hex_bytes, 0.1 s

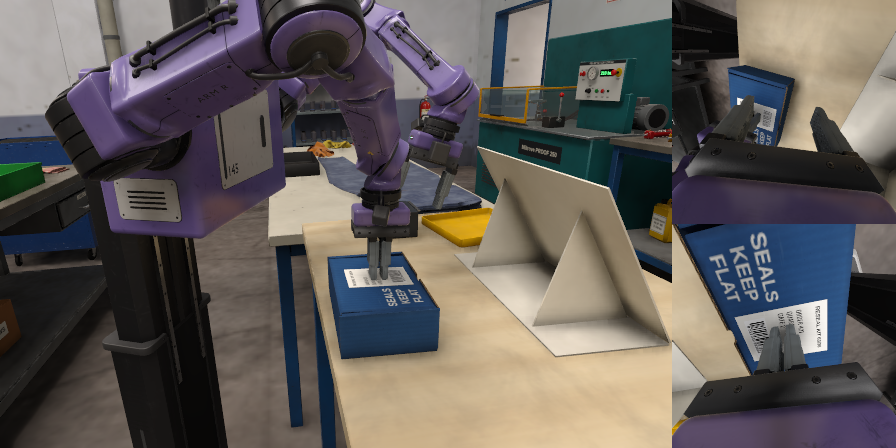R 65 325 709, -3 100 0, -100 -3 -9, 9. L 154 220 828, -30 95 -4, 95 31 9, 80. Base. Camera 413, -1 31 95, 100 4 0

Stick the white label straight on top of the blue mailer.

8037DE7A8800800800E698098047F980080080025B800800800
